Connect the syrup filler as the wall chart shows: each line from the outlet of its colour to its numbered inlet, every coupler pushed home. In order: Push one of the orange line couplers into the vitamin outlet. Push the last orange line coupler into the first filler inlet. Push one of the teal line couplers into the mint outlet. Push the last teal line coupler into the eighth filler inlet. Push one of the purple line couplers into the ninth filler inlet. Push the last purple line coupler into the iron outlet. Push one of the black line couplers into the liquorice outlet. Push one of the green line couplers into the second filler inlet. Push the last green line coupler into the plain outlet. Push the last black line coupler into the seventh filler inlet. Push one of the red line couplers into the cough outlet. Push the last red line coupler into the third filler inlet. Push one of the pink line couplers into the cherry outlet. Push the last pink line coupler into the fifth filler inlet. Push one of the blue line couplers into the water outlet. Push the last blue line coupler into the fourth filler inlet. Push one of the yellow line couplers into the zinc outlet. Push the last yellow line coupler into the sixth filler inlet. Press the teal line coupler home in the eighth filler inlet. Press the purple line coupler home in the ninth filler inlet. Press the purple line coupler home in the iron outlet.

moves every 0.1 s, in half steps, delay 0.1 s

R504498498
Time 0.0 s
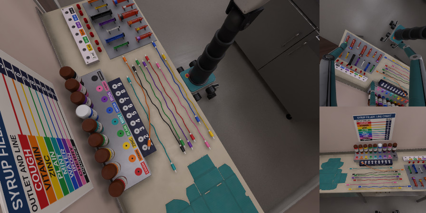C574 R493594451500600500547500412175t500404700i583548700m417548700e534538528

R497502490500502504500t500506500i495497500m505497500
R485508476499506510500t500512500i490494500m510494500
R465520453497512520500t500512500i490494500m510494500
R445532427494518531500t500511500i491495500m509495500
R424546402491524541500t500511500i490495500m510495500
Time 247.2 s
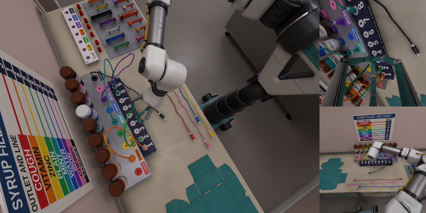C574 R482668281457585469585525453008t500489698i505503698m489509700e517589390

R416510429e484516441
R426506442t500510497i490494496m514488494e487510446
R440500453t500508498i492496497m512489495
R458498468m512490495
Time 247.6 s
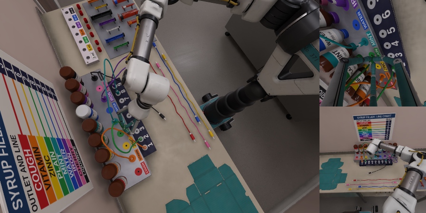C574 R471669271457584468584525452008t500489699i505503698m489509700e515591382

R476496481t500509497
hold
hold
hold
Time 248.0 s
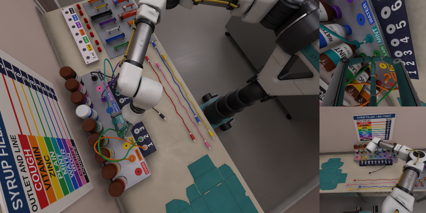C574 R466669268457584468584525452008t500488699i505503698m489509700e514591378

hold
hold
hold
hold
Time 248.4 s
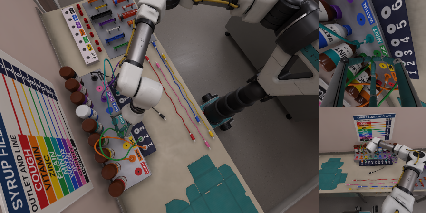C574 R466669268456584467584525452008t500488699i505503698m489509700e514591378

hold
hold
R502504499504500498500
R501510497504498495500
R503514496
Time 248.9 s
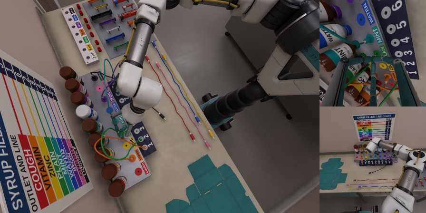C574 R466670268457585468584525452008t500488699i505503698m489509700e514592377

R503514496
R504512498
R504512500
hold
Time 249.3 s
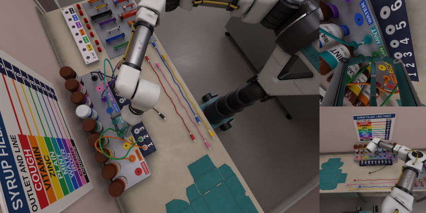C574 R466672268459585469585524453008t500488699i505503698m489509700e514592376

hold
R502502499
hold
Rt500511496i490495496m514490494
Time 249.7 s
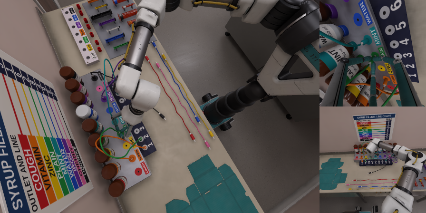C574 R466673268458585469585524453008t500488699i505503698m489508700e514593376

Rt500512496i489494495m516489493
Rt500516494i484491492m521486490
R504506498t500521492i478488489m526483487
R504512498i478487489m527482487
R502512499t500521492
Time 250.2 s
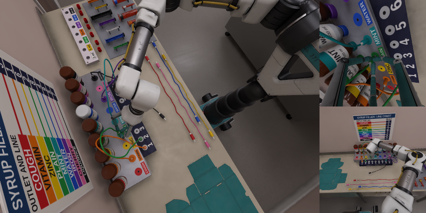C574 R466674268458585469585524453007t500489698i505503697m490508699e514593376

R502510499
Rt500514495i486492493m520486491
R501502497t500503499i500500499m506494497
R497494495503498501500t500494501i509506502m497500500
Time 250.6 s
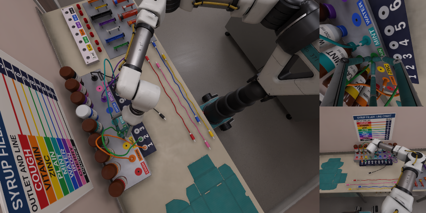C574 R466674268458585469585524453007t500489699i505502697m489508699e514594376

R495488491503496501500t500494501i511507503m495500500
R492480489504494503500t500494501i510506503
R493474488t500497500i504502501
Rt500499500
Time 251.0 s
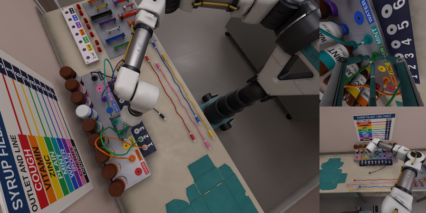C574 R465673267459586469586525455023t500482700i515509700m485508699e514593375

R500486496501498502500t500501500i499500500
hold
Rt500503500i497498500m503499500
Rt500505500i499499499m504498500
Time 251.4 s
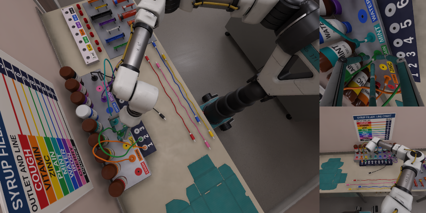C574 R465671266458585469586526456023t500482700i516510700m485508699e514592374

Rt500505500m504498500
R502498499t500505500m504498500
Rt500505500m504498500
Rt500505500m504498500
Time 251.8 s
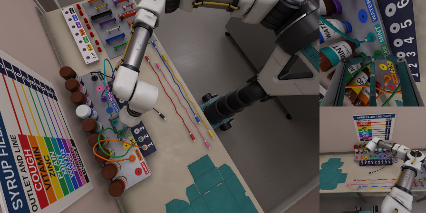C574 R465671266458585469586526456014t500490700i516509699m490506699e514592374

Rt500505500i500499500m504497500
Rt500500499m504497500
Rm504497500
Rt500506498i494497498m505497498
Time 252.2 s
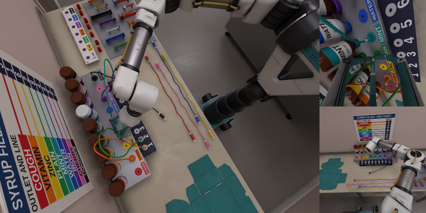C574 R464671266458585469586526456010t500491699i516509700m494503700e514592374

Rt500515495i484491494m515492493
Rt500522492i474486489m524487487
Rt500523491i473484488m526485486
R504506500m525485486
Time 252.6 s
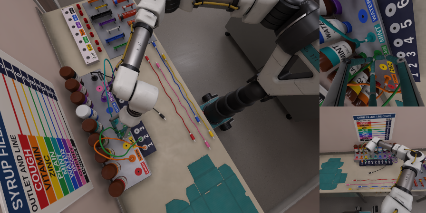C574 R465671266458585469586526456005t500495699i515510699m496503699e514592374

R505512502
R505520502t500520491i473483488
R505526502
R506532503
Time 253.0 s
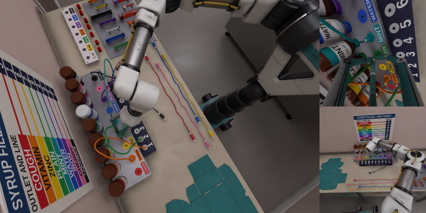C574 R465672266458585468586526456005t500495698i515509699m496502698e514593374

R506534506
R507532508
R508528507
R510524506
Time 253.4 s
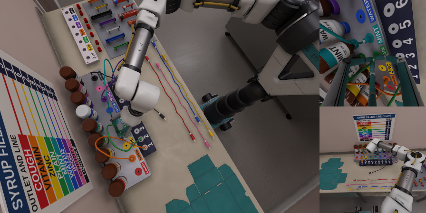C574 R465673267457585468586526456005t500494698i514508698m496501698e514594375

R512524505
R509522504
R508520502
R505512502
R505508502
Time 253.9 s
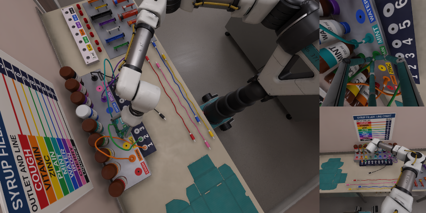C574 R465673267457584468586527456005t500494698i514508698m495500698e514594375

R505504504
R506504503
R506504503
hold
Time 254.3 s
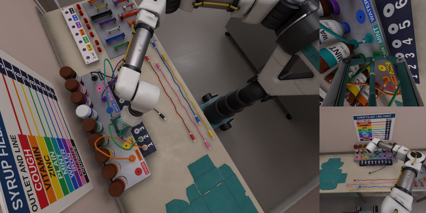C574 R465673267458585468586526456005t500494698i514508699m496501698e514594375

hold
R506500503
R506496503m525488487
Rt500513494i481489492m516493491
R505496502t500498499i494496498m500502498
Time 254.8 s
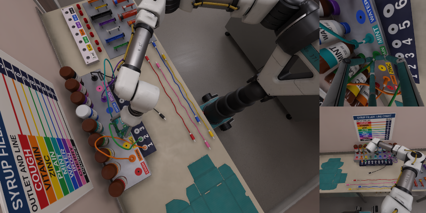C574 R465673267458585469586526456005t500494698i514508698m496501698e514593375

Rt500487501i503501501m488508501
Rt500485502i504502501m487510502
Rt500487501i505503501m487509502
Rt500496501i503501501m495503501
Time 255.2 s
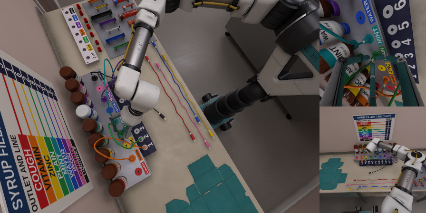C574 R466672267458585469586526456025t500480700i516509699m484509699e514593375

Rt500501500i501500500m499500500
R504496500m502499500
R508490502
R515482508
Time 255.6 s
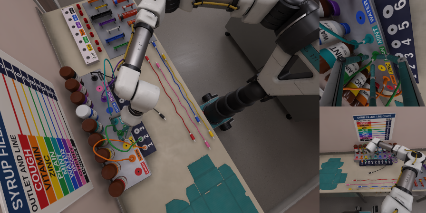C574 R466672267458585469586526456028t500479700i518510699m482510700e514593375

R530464518e504478529
R546446530t500498500i502501500m498501500
R561430542500498500500
R570420551502494499500
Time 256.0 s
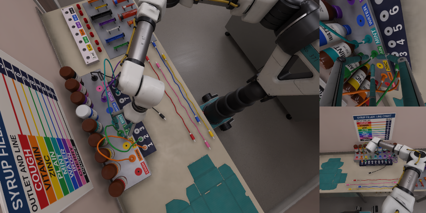C574 R471666271458585469586526456031t500478700i519511699m481511700e515589381

R575422555506482499500
R576432557511466499500
R569454552516444500500
R561476546518426499500e526496573
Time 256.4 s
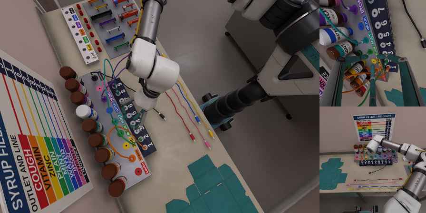C574 R482655280463586466591528470032t500477700i520511699m480511700e518585392

R551500540517406502500e526508565
R545516537516392505500
R542526536511378508500
R540530535506372511500
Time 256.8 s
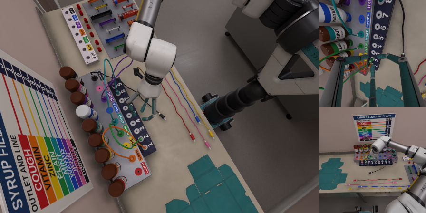C574 R490656285478589461594530516032t500477700i520511699m480511700e521585400

R540532535498368513500
R540532535491366516500
R540534535481366519500
R537536535473366521500
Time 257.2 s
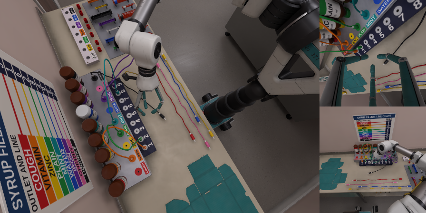C574 R498661290503589454560535572032t500477700i520511699m480511700e524592407

R535544531466370521500
R534558529460376522500e510560506
R529570525454386520500e504560495
R525580521453396518500
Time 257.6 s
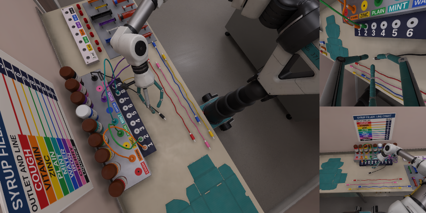C574 R505670296531581450491555583032t500477700i520511699m480511700e526603409

R519578515455412518500
R511572508460430515500
R508556502470450512500
R505538502480468509500
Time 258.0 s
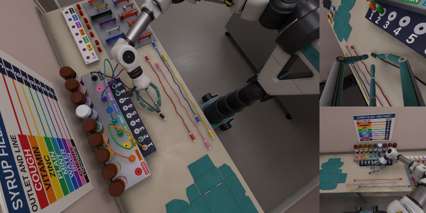C574 R508680297545573449459568560032t500477700i520511699m480511700e526610407

R504520500
R503508501495492503500
hold
hold
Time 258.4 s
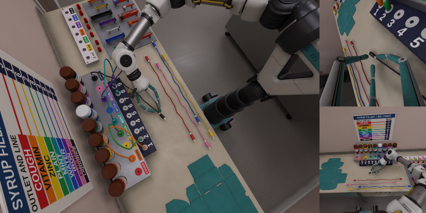C574 R508684298549571449451571551032t500477700i520511699m480511700e526614405

R504498498
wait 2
R506498494
R512500489499498498500
R521504480
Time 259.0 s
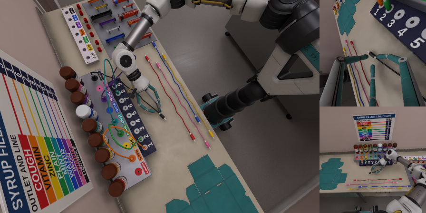C574 R508684297549571449451571551032t500477700i520511699m480511700e526614404

R530512470496496497500
R532520467496496497500
R530528470
R522532477
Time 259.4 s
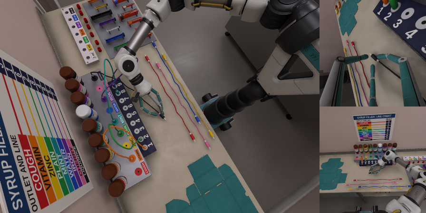C574 R513687293551569449451572548032t500477700i520511699m480511700e525617402

R513532486499500498500
R508528493
R504522498
R504514498
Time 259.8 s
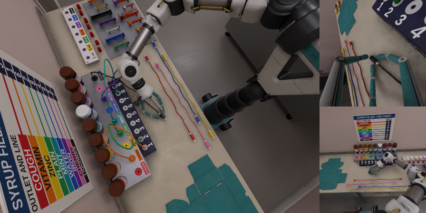C574 R514691291552568449451573548032t500477700i520511699m480511700e525619400

hold
Ri500503501m500503501
Rt500501500m501504501
Rt500505500i496501501m504501501
Rm505501501
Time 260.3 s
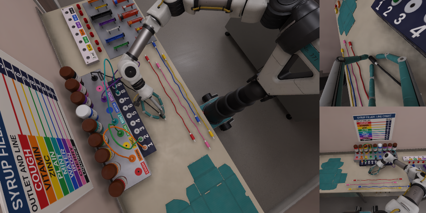C574 R514692291552568448452573548029t500478700i519508699m481508699e526620400

Rt500505500i496501501m505501501
Rt500505500i496500501m505500501
Rt500505500i496500501m505500501
Rt500506500i495500500m506500500
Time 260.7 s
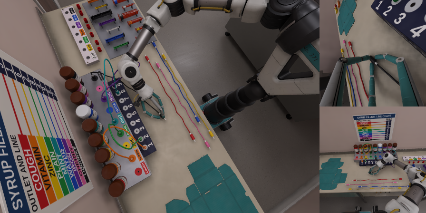C574 R514692291552568449452573548016t500485700i513505699m487505700e526620400

Rt500502500i499502500m502502500
Rt500505498i492498498m509498497
Rt500510496i486494495m515494494
Rt500514494i481492492m519491492
R503498501t500513495
R501494502
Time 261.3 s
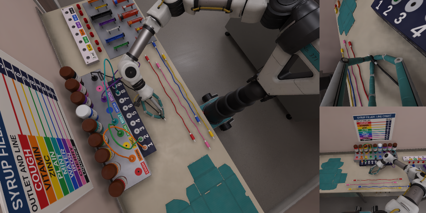C574 R514692291552568449452573548010t500490698i511504699m489503699e526620400

R500486504t500510496m519492492
R498474505t500510497i482492493
R497462506
R497454506
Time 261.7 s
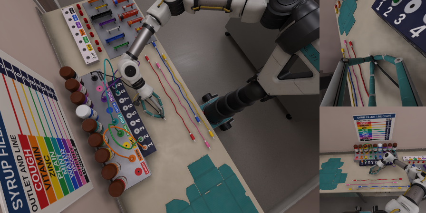C574 R514690292552568449452573548009t500491698i511504699m489504699e526619400

R497454506t500508497i481492492m520492491
R496460505
R497470504
Ri481493492m520493492
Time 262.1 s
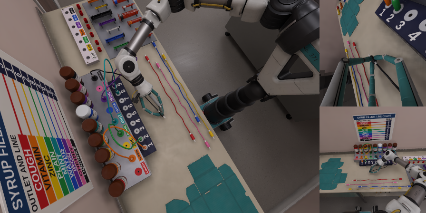C574 R513684293552568449451573548009t500491698i511504699m489504699e526617402

hold
hold
hold
R502496499499498503500
R497486504499496510500t500507498i480494492m519493492
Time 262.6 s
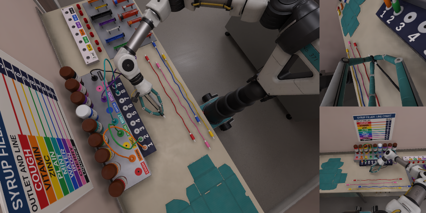C574 R513683293552568449452573548009t500492698i512504699m489504699e525616402

R490472507496494522500e505474522
R479450516494488544500e510456540
R469434526492480566500e515440553
R457426534495468587500m520494492e518430559
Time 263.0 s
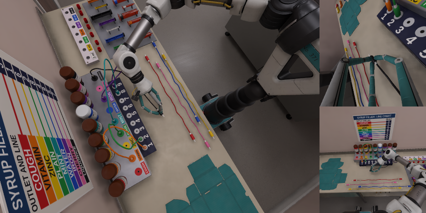C574 R511680294547572449443569545009t500492698i511505699m489504699e526613405

R447428540499460603500
R440444544507452614500
R436462546516446619500
R433478545530442618500
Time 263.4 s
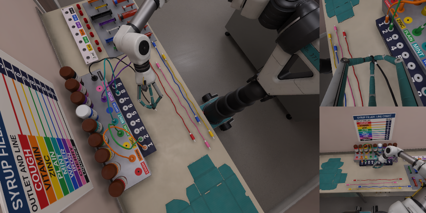C574 R499670301510588454407524527009t500492698i511505699m489504699e530600416

R432488543539442615500
R432496539548446606500t500506498i480494492m521495492
R433500532550454593500
R430506522548464576500
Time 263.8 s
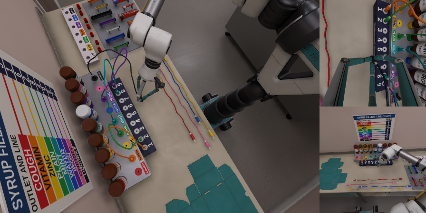C574 R487669308471590466405470500009t500492698i511505699m489504699e531597418

R426510510541472560500i479495492
R428514498530482538500
R435514489
R442510486507496510500t500505499
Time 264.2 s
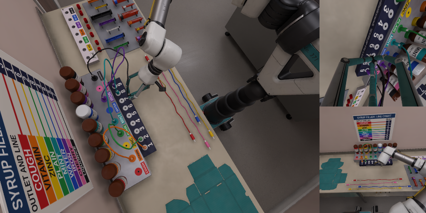C574 R474670311445581478424441474009t500492698i511505699m489504699e528597414

R454506486m522495492e488498477
R469500489
R485498492t500510496i482491493m519491493
hold
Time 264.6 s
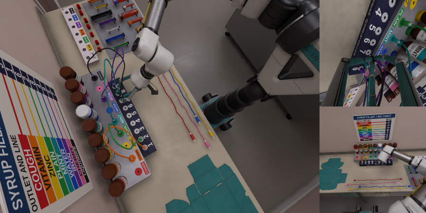C574 R465672309443579480426439470009t500492698i511505699m489504699e525597409

Rt500510496
Rm519491492
hold
hold
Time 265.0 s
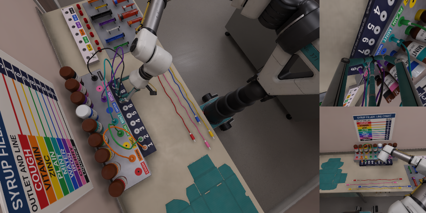C574 R465672309442579480426439470008t500493697i511505699m489504699e525597409

R504504498503498501500
R504510498504496500500
R504516498506496499500
R501516497505496497500
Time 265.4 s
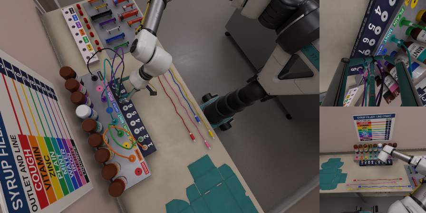C574 R465673309443579480427439469008t500493697i511505699m489504699e525597409

R504516498
R502514499504498498500
R504514498
R504512498
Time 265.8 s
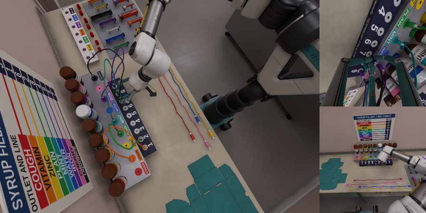C574 R465676309444581481427441466008t500493697i511505699m489504699e525598407

R504508498
hold
hold
hold
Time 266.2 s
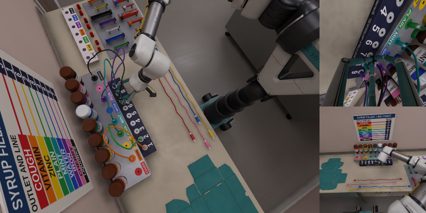C574 R465677309444581482427441466008t500493697i511505699m489504699e524598407

R502506499t500515494i474487489m527487488
R502512499t500517493i472486487m529486486
hold
Rt500515494
Rt500509496i480489491m521490490
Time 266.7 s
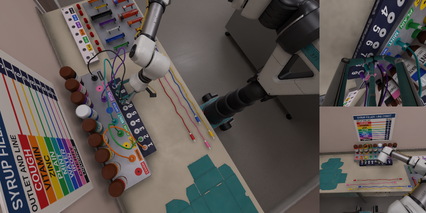C574 R465679309444581481427441466007t500495697i511505699m489504699e524599407

R502500499t500497501i493497497m507498497
R499492498496504497500t500489503i503503500m497504500
R495484496494508497500t500488503i504504500m496505500
R491478496493512495500t500490502i504504500m496505500
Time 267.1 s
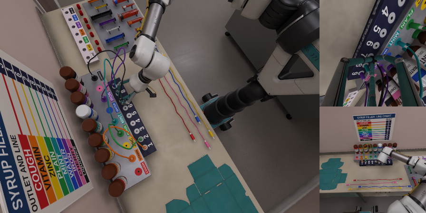C574 R465679309444581481426441467015t500487699i513506699m487506699e524599407

R490474494494512497500t500497501i502502501
R495478496495508498500t500501500m499500500
R498486496m501499500
hold
